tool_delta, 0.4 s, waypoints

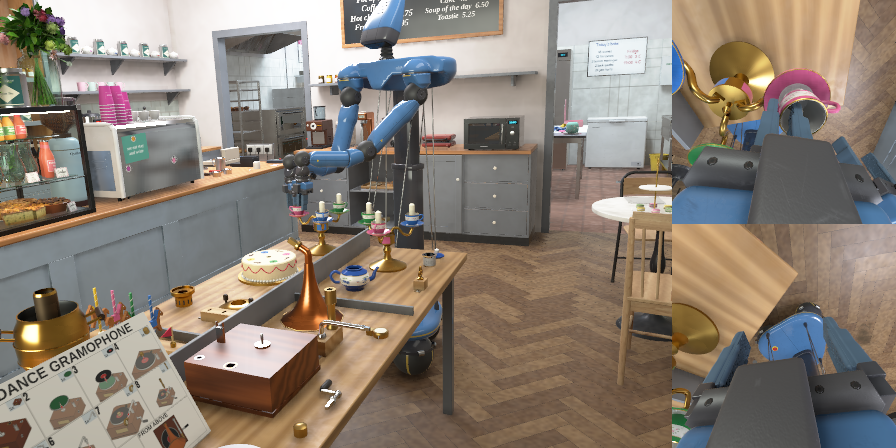R -239 536 2713, 0 100 1, -38 -1 93, 94. L -181 500 2511, -7 100 7, -72 -10 68, 16. Base. Camera 709, -1 23 97, 100 5 0

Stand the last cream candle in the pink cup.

R500500500 L500503474 B500500500
